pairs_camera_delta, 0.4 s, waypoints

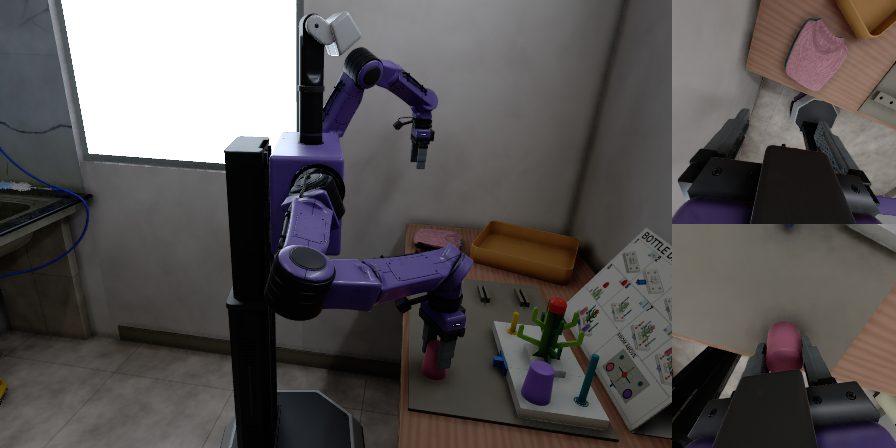R 214 278 912, -3 93 37, 36 35 -86, 47. L 294 -223 1541, -3 93 37, 3 37 -93, 94. Base. Camera 639, 3 -93 -37

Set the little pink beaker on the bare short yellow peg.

R: position x=+4 y=-31 z=-9 rotation rx=-0.1 ry=+0.4 rz=+0.2 grip=-5 | L: position x=+0 y=+0 z=+0 | base forward=+0 left=+0 turn_left=+0.0
